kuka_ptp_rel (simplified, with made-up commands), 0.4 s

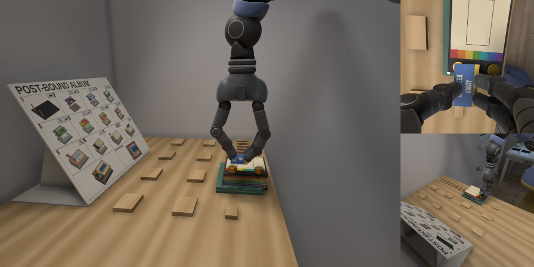R joints 130 43 -124 134 -67 17 -24, 557 -216 106, -1 0 -100, -94 -35 0, 15, tips 0 -19 176, 15 18 178, -15 18 178. Torso joints 593. Base. Camera 347 365 295, 46 -85 -23, -88 -48 -1

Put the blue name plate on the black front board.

PTP_REL {A1 1.07, A2 6.50, A3 -4.09, A4 -2.56, A5 -2.55, A6 -1.38, A7 -9.76}
GRIP(0.1)
